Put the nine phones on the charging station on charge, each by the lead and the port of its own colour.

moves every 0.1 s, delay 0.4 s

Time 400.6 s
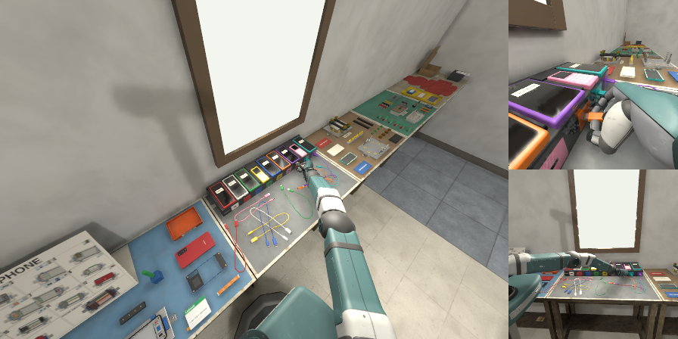C550 R573702428458573554576495565000t512536604i518559608m507545563e563627302 E552550

R513499486499502499500t508523486i506475482m500501500
R509501491t507519489i505478485m500501499
R504500496t506516492i504481488m500501498
R501501499500500500500t505512494i503484491
R500500500t505511495i503485492
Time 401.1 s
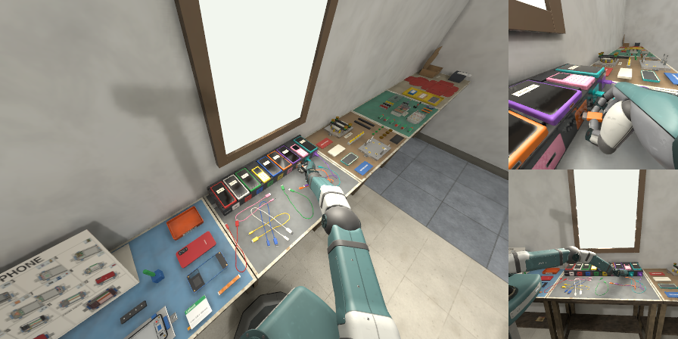C550 R577701423460573555577494564001t514536605i519559608m507545563e566618302 E552550

R499500500m500500501
hold
R498499500
hold
hold
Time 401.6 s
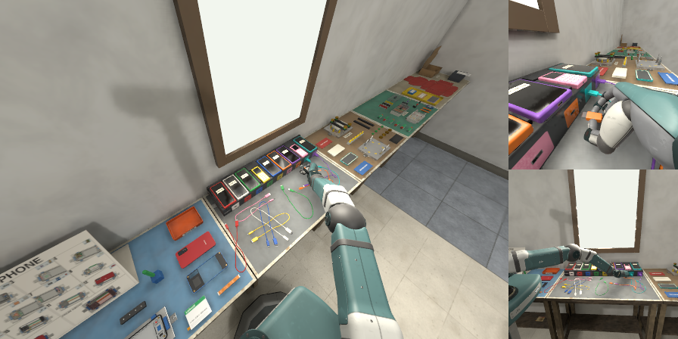C550 R578701422460573555577494564003t516534606i519559609m507546561e566617302 E552550

R496505507503503506500
R492508513505506511500t502512494i502486492
R492508512503504509500t502513494
R495502507501502504500t502512494
R498499503t504510495i496489493
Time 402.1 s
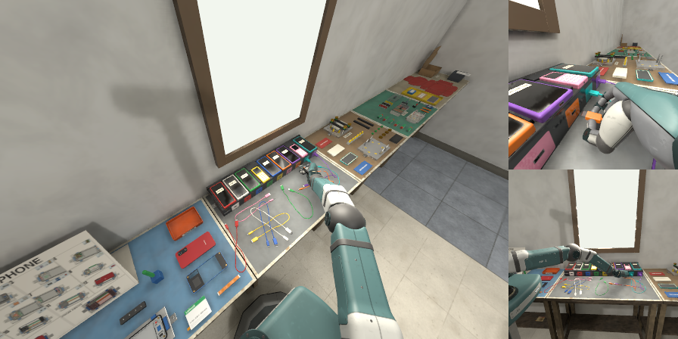C550 R577702424459571557578495562003t516534606i519558609m507546562e566619302 E552550

R498499502t504510495i494491494m500499500
R498499503i495490494
R498498502t504512494i499486492
R499498500500500500500t504514493i503484490
R498497500t505516492i504482489
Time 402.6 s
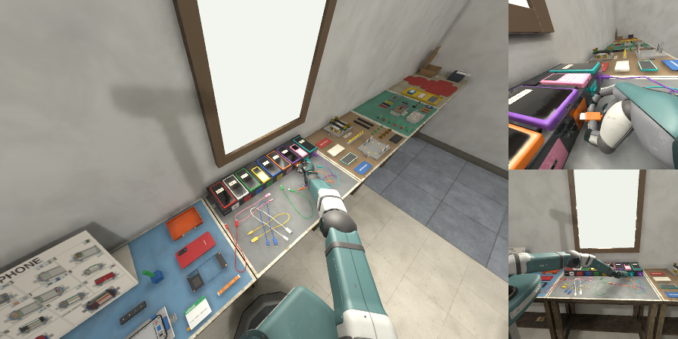C550 R574703427455566561581500559002t514534606i524557609m507546562e564627302 E552550

R498498501t505518490i502480487
Rt505519489i504479486
R499499502t505520488i505478485
R499500502
Rt506520489
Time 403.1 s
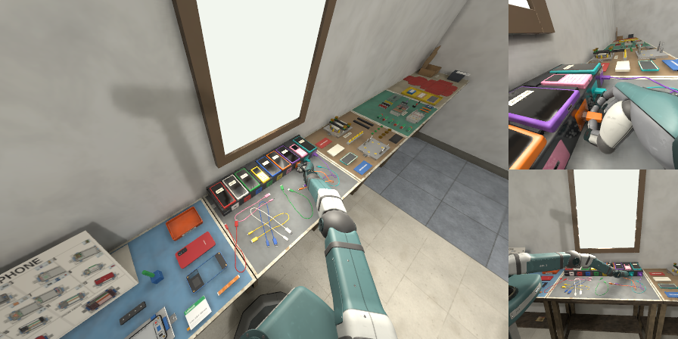C550 R574703428455566560581500559002t515535605i518559609m507545562e564626302 E552550

hold
hold
R498498501t505516492i504481488
Rt505513495i503484491
R498497502501499499500t505511496i503486492
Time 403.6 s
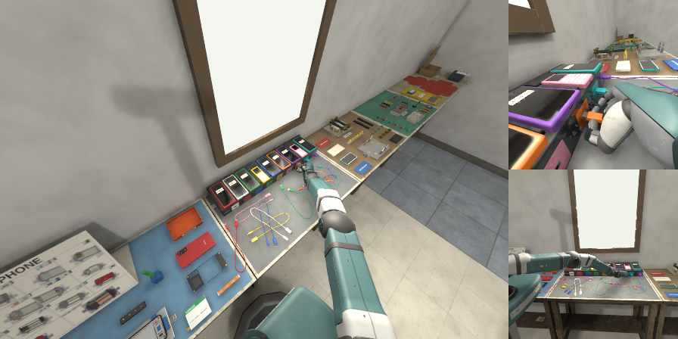C550 R574703428455566561581500559002t514535605i518558609m507545562e564627302 E552550

R497496502t504509497i502487493
Ri502488494
R497496502t504508497i502488494
R496495502t504507497i502489494
Rt504507498
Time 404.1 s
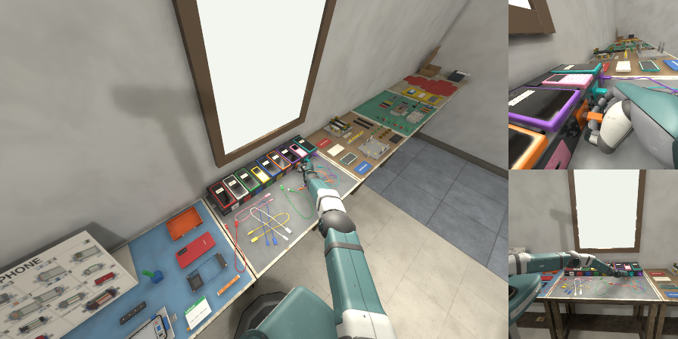C550 R573703428455566561580500560002t514535605i518559609m507545562e564627302 E552550

Ri502489495
Rt504506498
hold
Ri502490495
hold
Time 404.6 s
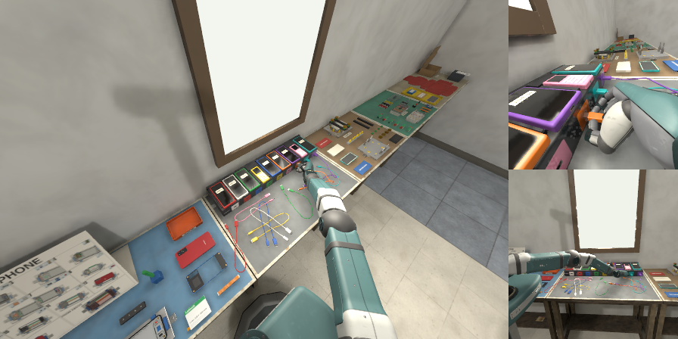C550 R573702428455566561580500560003t514535605i518559609m507545562e564626302 E552550

hold
Rt505508497i503487493m500500501
Rt506517491i505480487m500500502
R495495504t507525484i506473479
R494495505t507525484i505473478m500500501
R493494506501499499500
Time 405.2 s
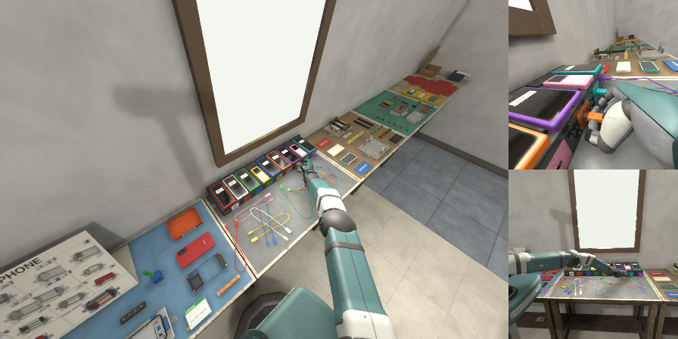C550 R573702428455566561580500560003t514535605i518560609m507545562e564626302 E552550

R493493506m500500499
R492492506501498499500
R492492507
hold
R493492505
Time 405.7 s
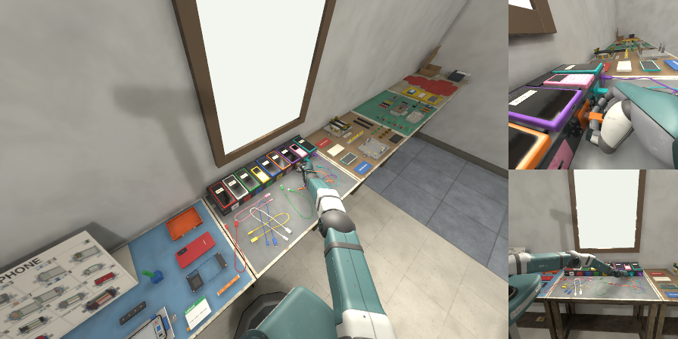C550 R572703428455566560580500560001t512537604i518559609m507546564e563627302 E552550

hold
hold
R496493503
R497494502t510521488
R497496502
